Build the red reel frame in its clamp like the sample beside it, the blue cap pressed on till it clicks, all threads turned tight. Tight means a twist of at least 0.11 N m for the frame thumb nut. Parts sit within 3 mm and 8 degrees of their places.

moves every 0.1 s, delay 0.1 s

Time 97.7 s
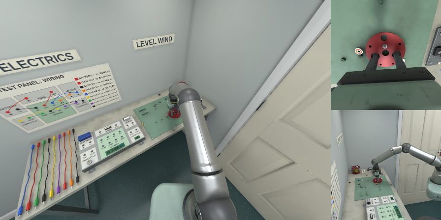C545 R527673415510599489589496545044e530571343 E502545

R508476504502514499500
R515476509504526499500
R519479511505533499500
R520483512505536499500
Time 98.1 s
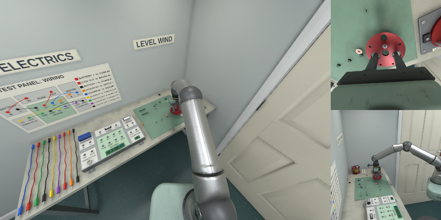C545 R531663418508599490598494519044e532568342 E502545

R520486512505538499500
R520487512505538499500
R520487511505537499500
R521487512505537500500
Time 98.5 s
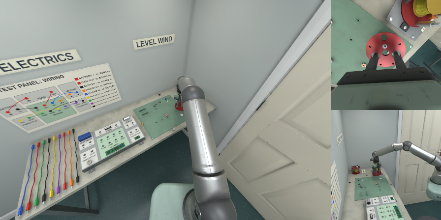C545 R541656424505600495589493455044e534567342 E502545

R521488512504538501500
R520489512504538501500
R520489512503537501500
R521489512503537501500
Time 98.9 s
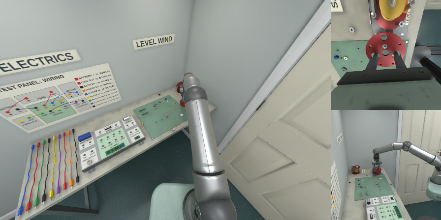C545 R550651429502600498550498414044e538570344 E502545

R521490512503538502500
R520490511503538502500
R520490511502538502500
R520490512502538503500
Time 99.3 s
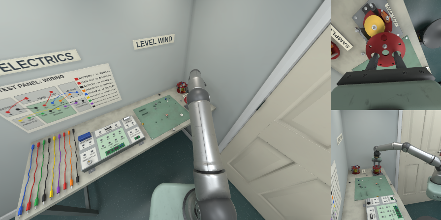C545 R558647434499600502502502400044e541572345 E502545

R521491512502538504500
R521492512502537504500
R520493512501536504500
R519494511501535504500
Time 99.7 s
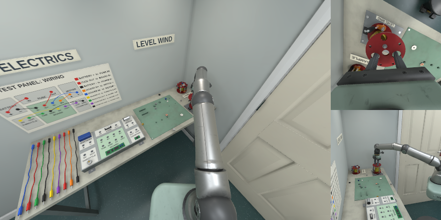C545 R567643439496600506447503415044e548579347 E502545

R516498509501530503500
R512501507500523503500
R507507504500513502500
R502511501
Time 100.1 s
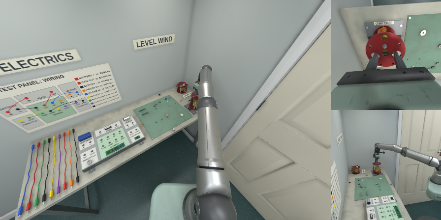C545 R573644443493599508417499444044e557589350 E502545

R499505500
hold
R501500500
hold
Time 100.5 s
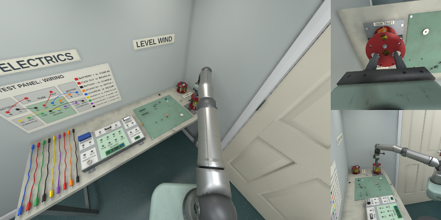C545 R573646443493599509417499445044e557589350 E502545

R500501500
R500505500
R499508500
R499509500
